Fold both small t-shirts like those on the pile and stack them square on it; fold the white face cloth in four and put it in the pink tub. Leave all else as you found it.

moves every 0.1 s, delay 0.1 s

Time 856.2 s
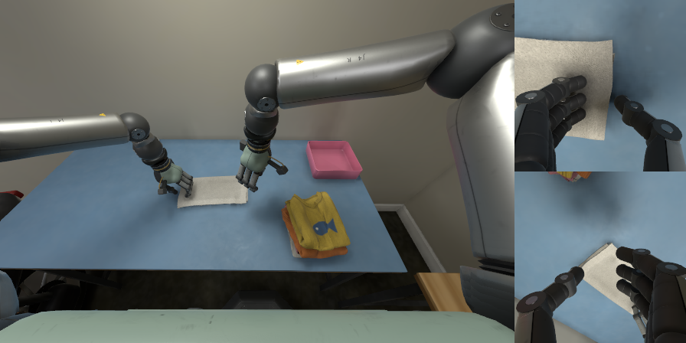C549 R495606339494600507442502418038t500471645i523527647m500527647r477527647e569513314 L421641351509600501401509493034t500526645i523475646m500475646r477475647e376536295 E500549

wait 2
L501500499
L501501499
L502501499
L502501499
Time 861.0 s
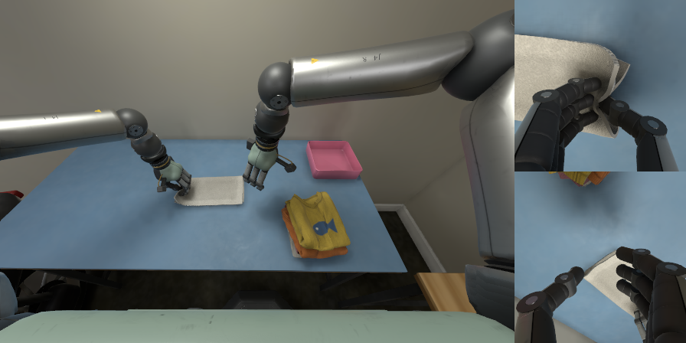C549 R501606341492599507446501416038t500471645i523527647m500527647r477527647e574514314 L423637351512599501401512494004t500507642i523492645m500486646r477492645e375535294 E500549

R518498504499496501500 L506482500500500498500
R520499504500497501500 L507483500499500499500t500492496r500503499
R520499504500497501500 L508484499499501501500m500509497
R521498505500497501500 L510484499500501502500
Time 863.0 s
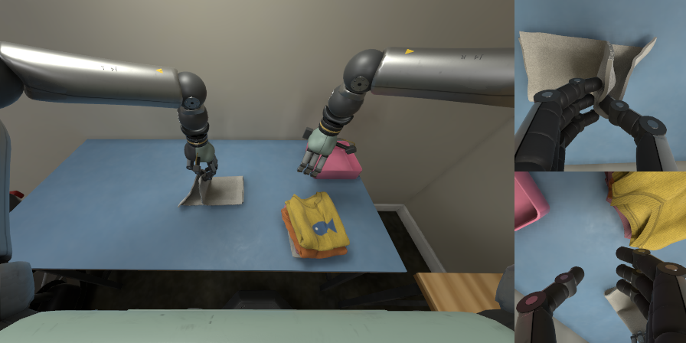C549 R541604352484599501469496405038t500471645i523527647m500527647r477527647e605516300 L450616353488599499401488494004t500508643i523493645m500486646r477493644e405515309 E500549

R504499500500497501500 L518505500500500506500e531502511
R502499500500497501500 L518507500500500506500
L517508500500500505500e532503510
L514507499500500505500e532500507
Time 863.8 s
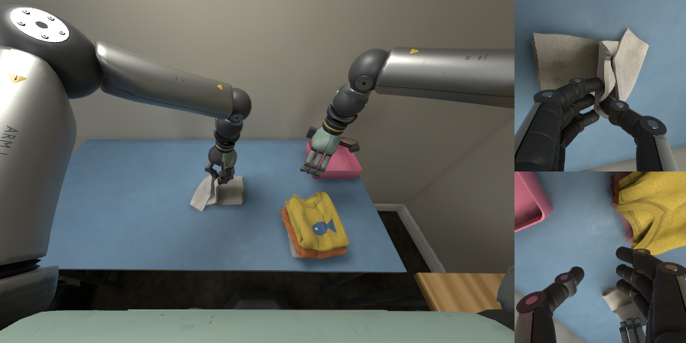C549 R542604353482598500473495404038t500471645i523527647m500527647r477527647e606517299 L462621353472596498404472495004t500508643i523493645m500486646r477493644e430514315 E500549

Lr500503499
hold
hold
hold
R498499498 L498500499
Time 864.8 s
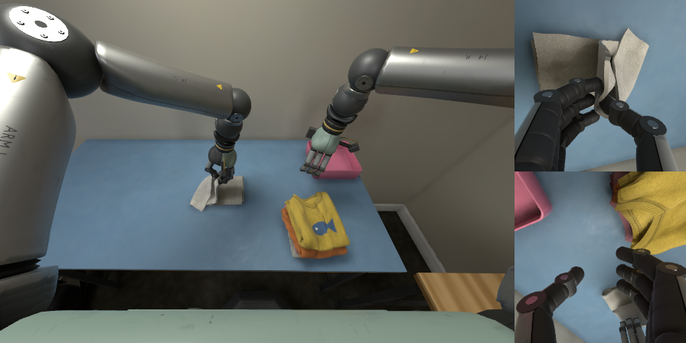C549 R542604353482598500473495404038t500471645i523527647m500527647r477527647e606517299 L462621353473596498404473495004t500508643i523493645m500486646r477494644e430514315 E500549

L502501499500500503500
L506504500500500505500
L509506500500500506500
R500500499 L512507499500500506500
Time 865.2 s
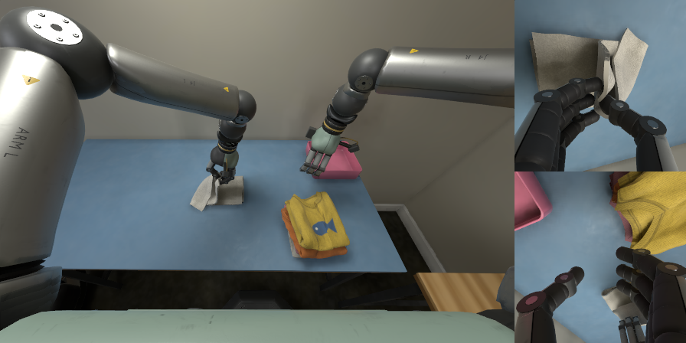C549 R542604353482598500473495404038t500471645i523527647m500527647r477527647e606517299 L463622353468595498405468495004t500508643i523493645m500486646r477494644e435515316 E500549

L513509499500500505500e533508502
L512509500500500505500i500503499e536505499
L511509500500500506500e534509499
L510508500500500506500e529514500
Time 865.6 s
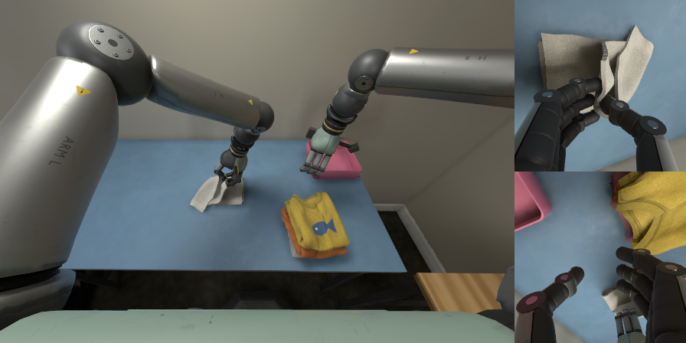C549 R542604353482598500473495404038t500471645i523527647m500527647r477527647e606517299 L469626354460592498408460495004t500508643i523493644m500486646r477494644e448517316 E500549

L508508500500500504500e524514500
L507508499500500503500
L506508499500500503500
L506508499500500503500
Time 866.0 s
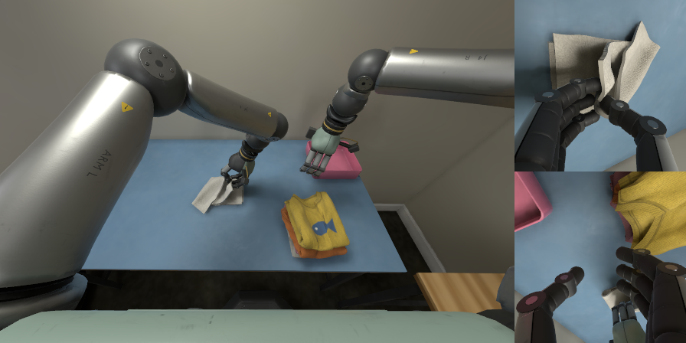C549 R542604353482598500473495404038t500471645i523527647m500527647r477527647e606517299 L473629354454589497411454495004t500508643i523493644m500486646r477494644e458522316 E500549

L506508499500500503500
R499499499 L505508499500500503500
L504507500500500503500
L504506500500501503500
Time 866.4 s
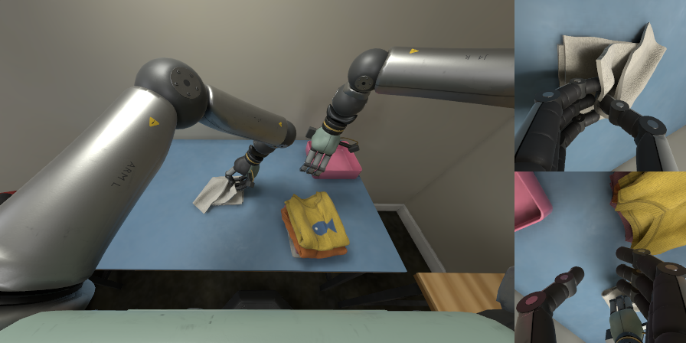C549 R542604353482598500473495404038t500471645i523527647m500527647r477527647e606517299 L475633354450586497414450495004t500508643i523494644m500486646r477494644e465527316 E500549

L503505499500500503500
L502504498500500503500
hold
L499500499501500501500
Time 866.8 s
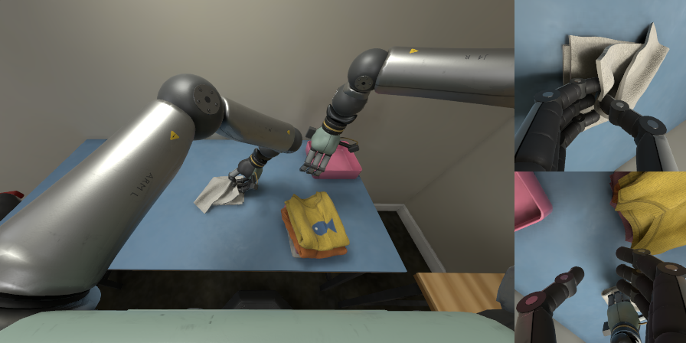C549 R542604353482598500473495404038t500471645i523527647m500527647r477527647e606517299 L477636354446584497416446495004t500508643i523494644m500487646r477494644e471532315 E500549

hold
hold
L500498499500500499500
Lt500494497i500501500m500507498r500500501
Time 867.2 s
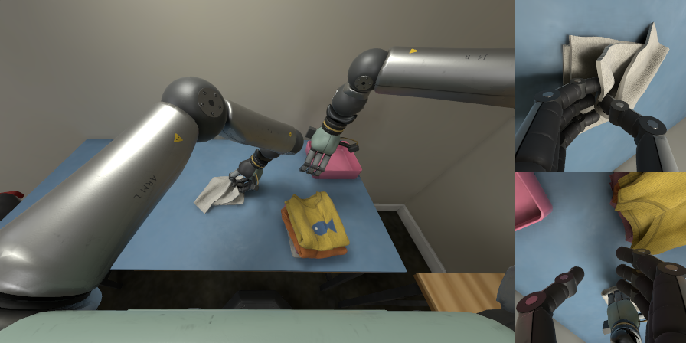C549 R542604353482598500473495404038t500471645i523527647m500527647r477527647e606517299 L477636354445584497417445495004t500508643i523494644m500487646r477494644e472532314 E500549

L499497499500500499500t500502500i500495501m500502499r500495501
L499496498t500506502i500494502m500500501r500494502
L499496498500500499500t500510502i500490502m500496501r500490502
L499497498500500498500t500508502i500495501m500499501r500495501
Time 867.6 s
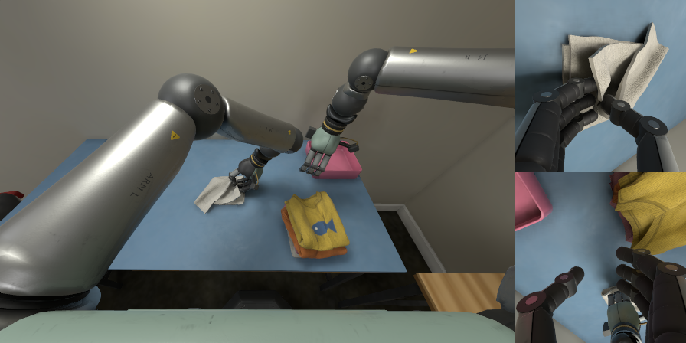C549 R542604353482598500473495404038t500471645i523527647m500527647r477527647e606517299 L477635354446584497416446495006t500510644i523490645m500486646r477490645e471531315 E500549

L499497499t500508501i500494501m500496500r500494501
L499497499500500499500t500502500i500499500m500499500r500499500
L500497499500500499500t500504500i500496500m500496500r500496500
L499497499500500499500t500501500i500499500m500499500r500499500
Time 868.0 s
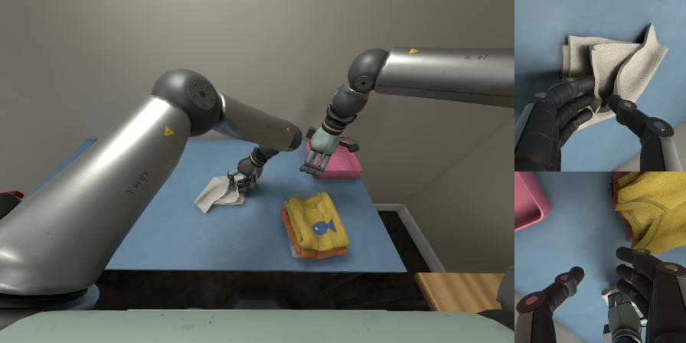C549 R542604353482598500473495404038t500471645i523527647m500527647r477527647e606517299 L477634354448585497415448495018t500519645i523484647m500483647r477484647e469530315 E500549

Lt500504500i500495500m500496500r500496500
Lt500507500i500493500m500494500r500493500
L499500498t500507500i500493500m500493500r500493500
Li500495500
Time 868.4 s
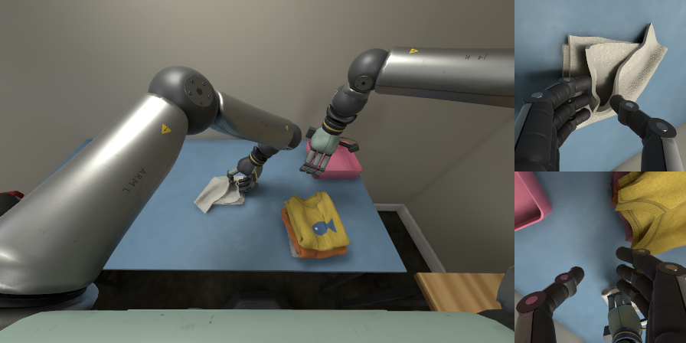C549 R542604353482598500473495404038t500471645i523527647m500527647r477527647e606517299 L478634354448586497414448495024t500522645i523480647m500480647r477480647e469529315 E500549

Lr500497500
L499499499
hold
Lt500501500i500499500m500499500
hold
L499499499500500499500
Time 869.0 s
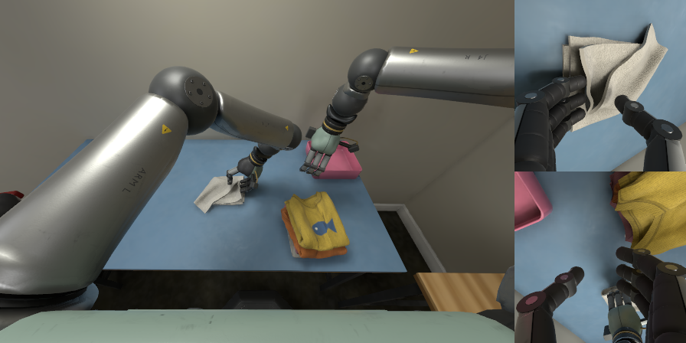C549 R542604353482598500473495404038t500471645i523527647m500527647r477527647e606517299 L478634354448586497415448495035t500527645i523474647m500474647r477474647e469529315 E500549

L501499499500500498500
L503498499500500497500
L506497499500500496500
L508496499500500495500
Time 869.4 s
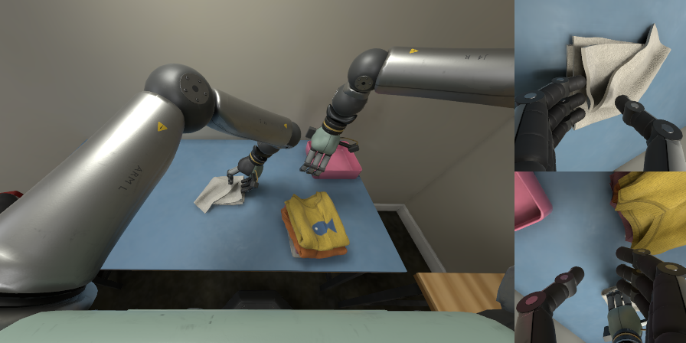C549 R542604353482598500473495404038t500471645i523527647m500527647r477527647e606517299 L479633354451587497413451495036t500527645i523474647m500474647r477474647e467528315 E500549

L510496499501500496500
L512496500501500496500
L512496500500500496500
L511496500500500495500
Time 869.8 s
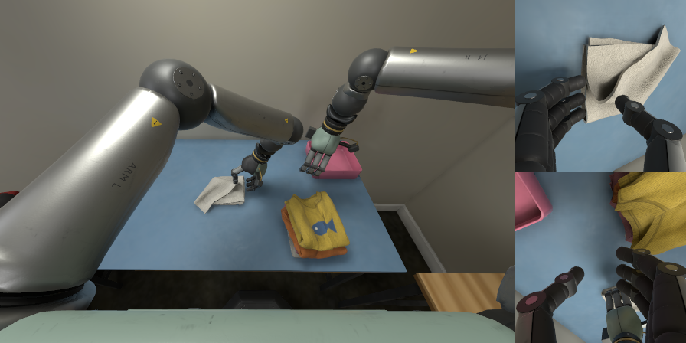C549 R542604353482598500473495404038t500471645i523527647m500527647r477527647e606517299 L484632354457590498410457495036t500527645i523474647m500474647r477474647e466527315 E500549

L509496499500500495500
L505497499500500496500
L503498499
hold
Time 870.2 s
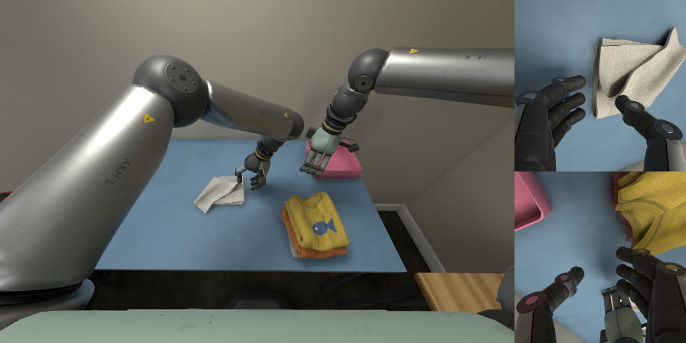C549 R542604353482598500473495404038t500471645i523527647m500527647r477527647e606517299 L488631355462593497407462495036t500527645i523474647m500474647r477474647e465526316 E500549

hold
hold
L497496498500503497500
L496492497499506495500
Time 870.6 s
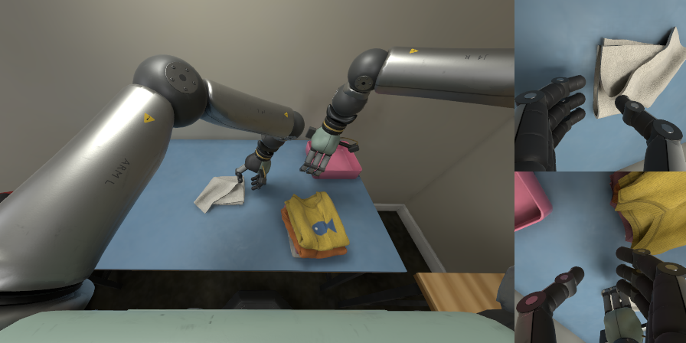C549 R542604353482598500473495404038t500471645i523527647m500527647r477527647e606517299 L488631354463593498407463496036t500527645i523474647m500474647r477474647e465526316 E500549

L494488496499507495500
L495486495499507495500
L495483495499507494500e481482498
L495482495498507494500
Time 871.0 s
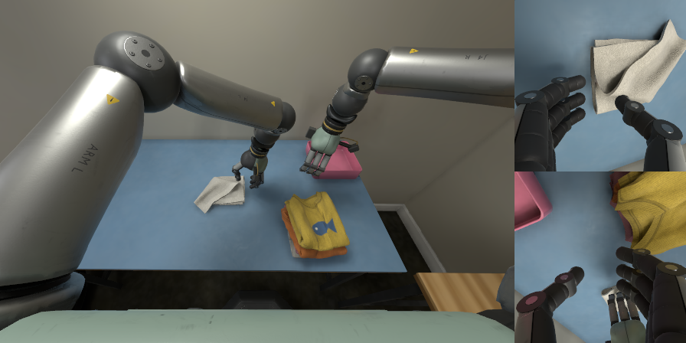C549 R542604353482598500473495404038t500471645i523527647m500527647r477527647e606517299 L487626353470596500405471506036t500527645i523474647m500474647r477474647e456520316 E500549

L494482495498507495500
L493483494499507495500
L492485494499506494500
L492487494498506494500
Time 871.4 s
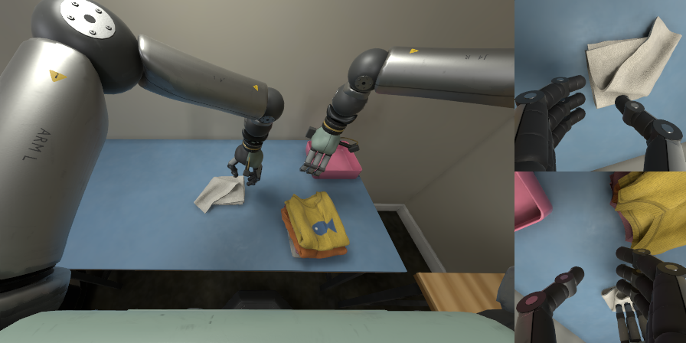C549 R542604353482598500473495404038t500471645i523527647m500527647r477527647e606517299 L485618351478598501404479517036t500527645i523474647m500474647r477474647e446512314 E500549

L493490494498507495500
L493493494499507495500
L492497493499509496500
L491499492499511498500
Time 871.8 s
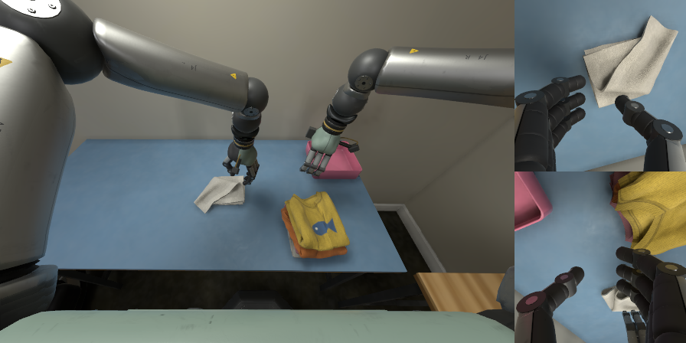C549 R542604353482598500473495404038t500471645i523527647m500527647r477527647e606517299 L482614349486599500405487528036t500527645i523474647m500474647r477474647e436508313 E500549

L490500492499512499500
L489501492499512499500
L487501491500512499500
L487501490500511499500e488494495
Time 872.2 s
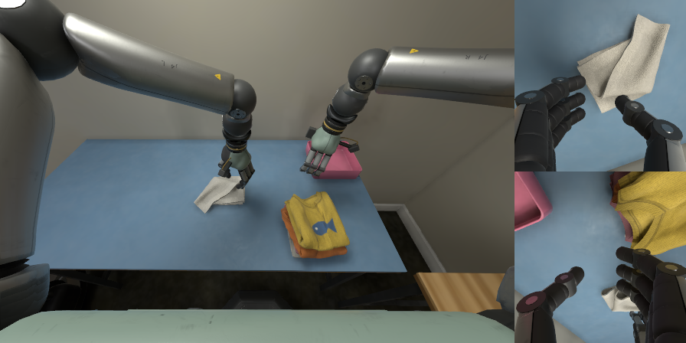C549 R542604353482598500473495404038t500471645i523527647m500527647r477527647e606517299 L478615346488599501411489545036t500527645i523474647m500474647r477474647e430506312 E500549

L486501489499512499500
L485501489499512499500
L485501489500512499500
L485502488500511499500
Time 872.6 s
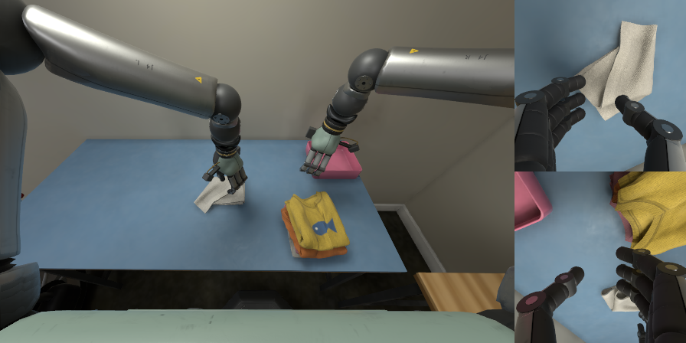C549 R542604353482598500473495404038t500471645i523527647m500527647r477527647e606517299 L472616342491600503421491560036t500527645i523474647m500474647r477474647e423504309 E500549

L484502488499511499500e480504497
L484502489499512499500e477509499
L484502489499512499500
L485502488499512499500i500501500m500501500
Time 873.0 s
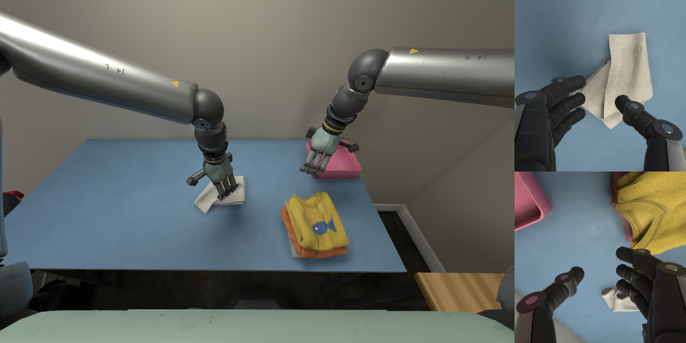C549 R542604353482598500473495404038t500471645i523527647m500527647r477527647e606517299 L465617337493600503433493574036t500527645i523474647m500474647r477474647e414505307 E500549

L485502488500512499500e479507495
L485502489500511499500e477512496
L486502490499511499500e480509496
L487502491499512499500
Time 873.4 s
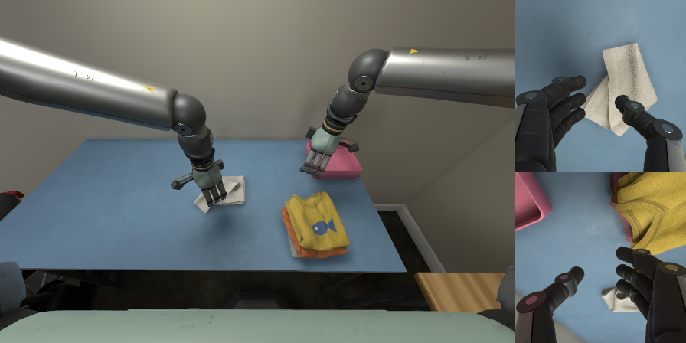C549 R542604353482598500473495404038t500471645i523527647m500527647r477527647e606517300 L459618333495600504447494585035t500527645i523475647m500475647r477474647e404507305 E500549

L487502491500512499500
L488502491500512499500e483508494
L490501492499512499500e483513496
L491501493499512499500t500499500r500501500e486510496
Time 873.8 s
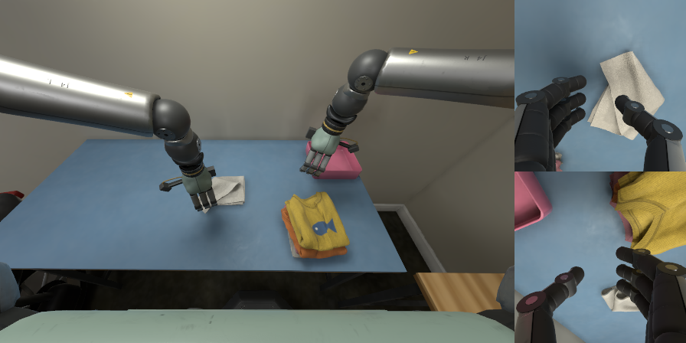C549 R542604353482598500473495404038t500471645i523527647m500527647r477527647e606517300 L453619329498600504464496593035t500527645i523475647m500475647r477474647e396510302 E500549

L493501494500511499500
L494500495500511499500
hold
L499499499500502500500
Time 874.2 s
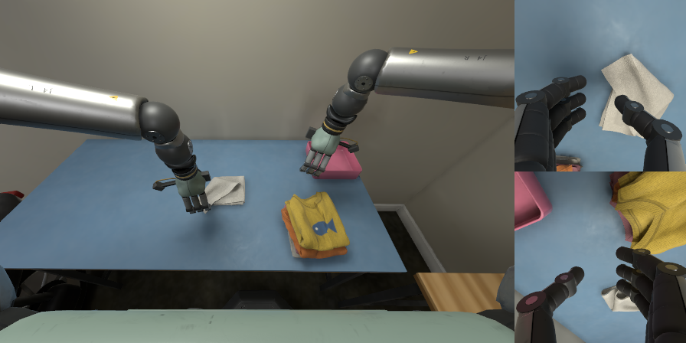C549 R542604353482598500473495404038t500471645i523527647m500527647r477527647e606517300 L451620327500600503479497598034t500527645i523475647m500475647r477475647e390512299 E500549

L500500499
hold
hold
hold
L500502500500501500500
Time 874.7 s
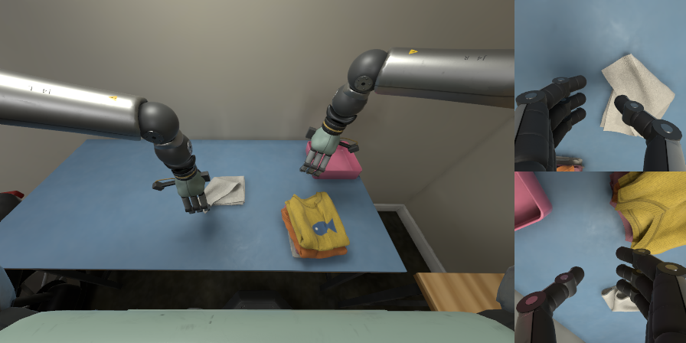C549 R542604353482598500473495404038t500471645i523527647m500527647r477527647e606517300 L451620327500600503480497598034t500527645i523475647m500475647r477475647e390512299 E500549

L499506500500502500500
L498510501500503500500
L498513501500503500500
L498515502500502500500e500515507
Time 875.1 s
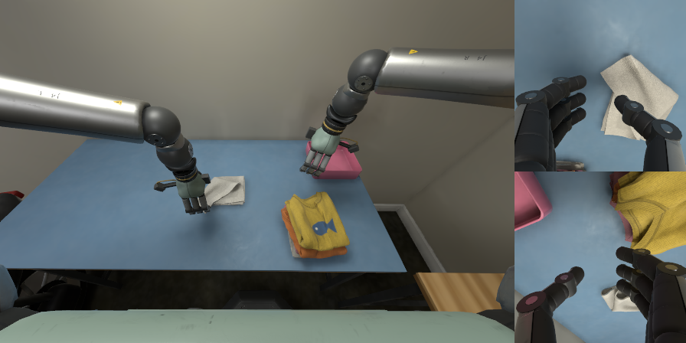C549 R542604353482598500473495404038t500471645i523527647m500527647r477527647e606517300 L450623328500600503483497599034t500527645i523475647m500475647r477475647e390514300 E500549

L498517502501502501500e498520508
L497517502501503501500e499518507
L497518502500503500500
L497518502500502500500
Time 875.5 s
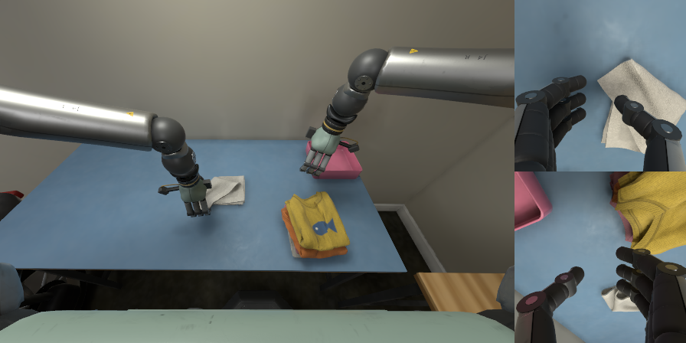C549 R542604353482598500473495404038t500471645i523527647m500527647r477527647e606517299 L449631329499600504488496599034t500527645i523475647m500475647r477475647e390521303 E500549

L497517502500502500500
L498515502501503500500e500516505
L498514502501503500500e497519504
L498511501501502500500e499514503
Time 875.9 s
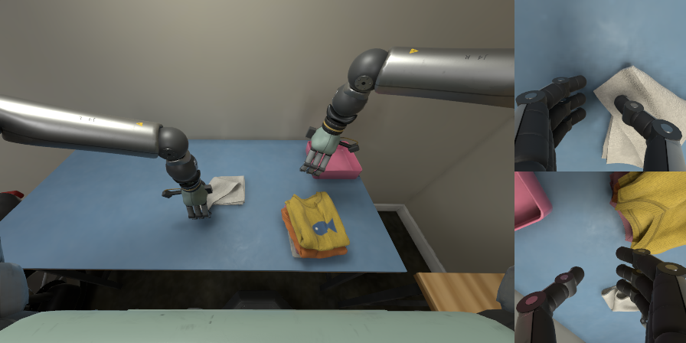C549 R542604353482598500473495404038t500471645i523527647m500527647r477527647e606517300 L448639330499600504491496600034t500527645i523475647m500475647r477475647e389527305 E500549

L499508500500502500500e499509502
L500503500500502500500e502503502
Le501501501
hold
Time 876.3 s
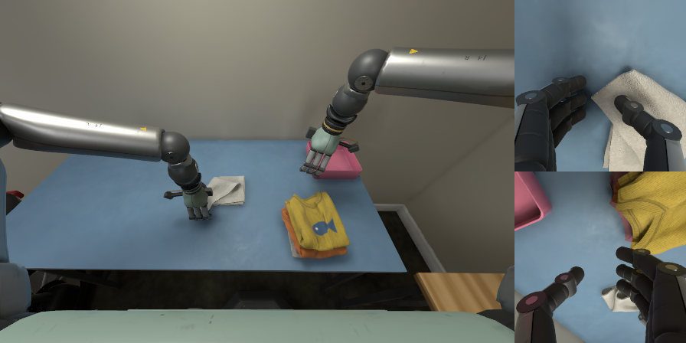C549 R542604353482598500473495404038t500471645i523527647m500527647r477527647e606517300 L448642331500600504494496600034t500527645i523475647m500475647r477475647e389531305 E500549

hold
L500500499
hold
L500501499
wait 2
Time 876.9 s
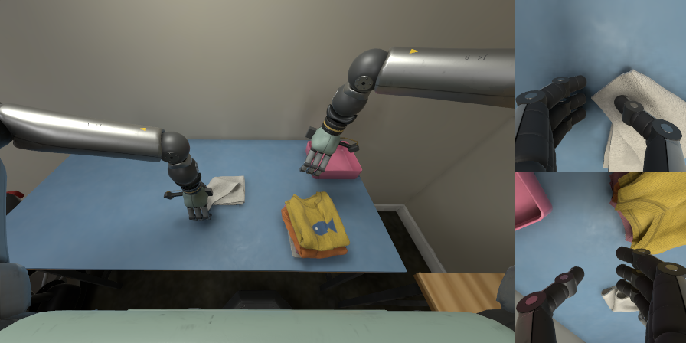C549 R542604353482598500473495404038t500471645i523527647m500527647r477527647e606517300 L448642331500600504494496600034t500527645i523475647m500475647r477475647e389531305 E500549

L500501499t500500499
hold
hold
L499501499
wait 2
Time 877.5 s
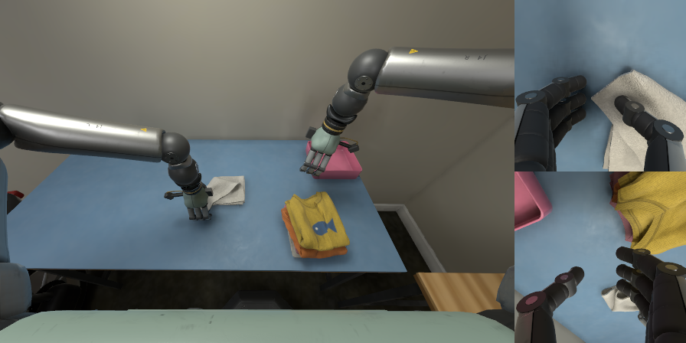C549 R542604353482598500473495404038t500471645i523527647m500527647r477527647e606517300 L448642331500600504494496600034t500527644i523475647m500475647r477475647e389531306 E500549

hold
L500501499t500500501
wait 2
L500502499
Lt500498501i500504500m500504500r500503500
Lt500498500i500502500m500502500r500502500
L499501498t500493498i500504499m500504499r500504499
Lt500498500i500501500m500502500r500501500
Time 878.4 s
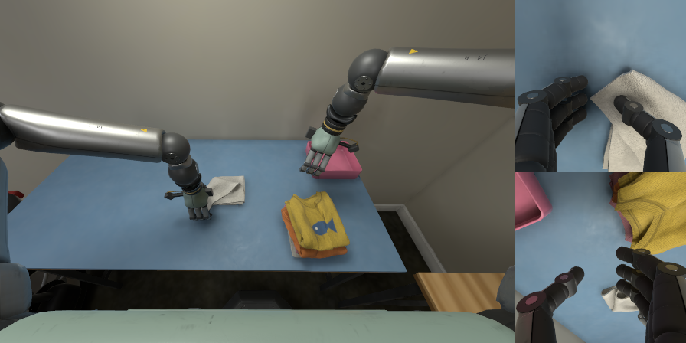C549 R542604353482598500473495404038t500471645i523527647m500527647r477527647e606517300 L448642331500600505494495600031t500526645i523477647m500477647r477477647e389531306 E500549

Lt500496500i500504500m500505500r500504500
Lt500497501
Lm500503500
L500502499t500495499i500503499m500503499r500503499
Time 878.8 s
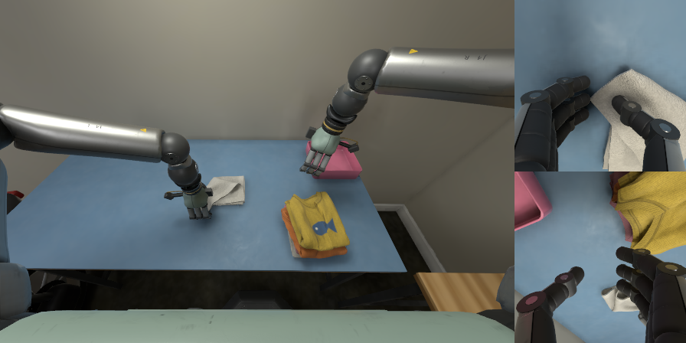C549 R542604353482598500473495404038t500471645i523527647m500527647r477527647e606517300 L448642331500600505494495600025t500523645i523480647m500481647r477480647e389531305 E500549

Lt500489496i500506498m500506498r500506498
Lt500486495i500507498m500508498r500507498
Lt500487496i500506498m500507498r500506498
Li500505499m500505499r500505499
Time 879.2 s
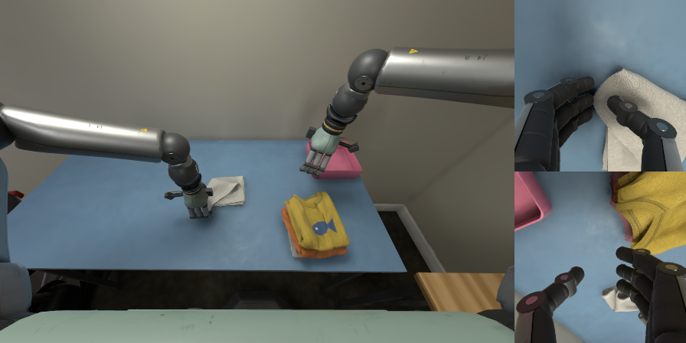C549 R542604353482598500473495404038t500471645i523527647m500527647r477527647e606517300 L448643331500600505494495600012t500516642i523485645m500486645r477485645e389531306 E500549

Lt500494498i500504499m500504499r500504499
Lt500495499i500504500m500504499r500504500
L500501499i500503500m500504499r500504500
L500501499t500497500i500503500
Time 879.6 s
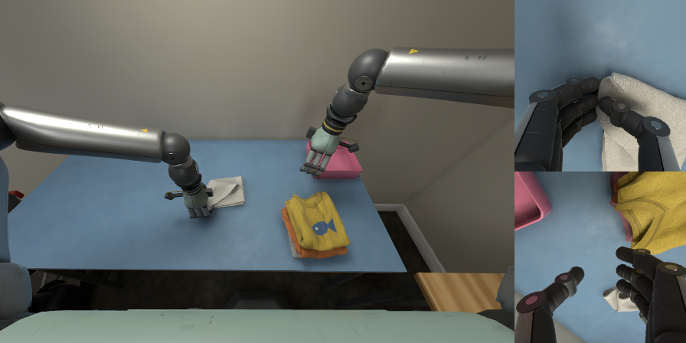C549 R542604353482598500473495404038t500471645i523527647m500527647r477527647e606517300 L448643331500600504494496600000t500507640i523490644m500491644r477490644e389531306 E500549

L500501499t500497500i500503500m500504500r500503500
Lt500496500i500503500r500503500
hold
L499502499t500498500m500504499
Lt500500501m500503499
Lt500502502i500499501m500503500r500499501
